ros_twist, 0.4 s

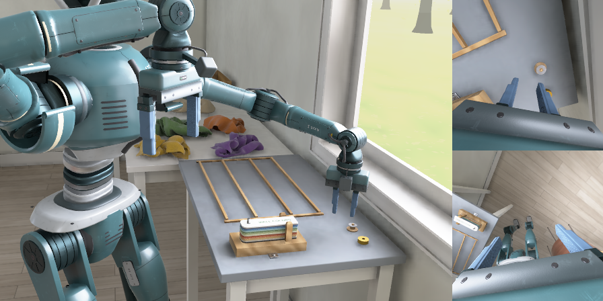R 376 -179 412, 0 0 -100, 0 -100 0, 110. L 509 426 67, 0 -1 -100, 98 18 0, 38. Base. Camera 869 -810 668, -49 81 -33, 85 53 3

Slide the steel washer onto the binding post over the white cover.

right_twist: {linear: {x: 0.000, y: 0.000, z: 0.000}, angular: {x: 0.00, y: 0.00, z: 0.00}}
right_gripper: {position: 0.110}
left_twist: {linear: {x: 0.043, y: 0.061, z: -0.059}, angular: {x: 0.01, y: 0.00, z: 0.13}}
left_gripper: {position: 0.038}
cmd_vel: {linear: {x: 0.000, y: 0.000}, angular: {z: 0.000}}
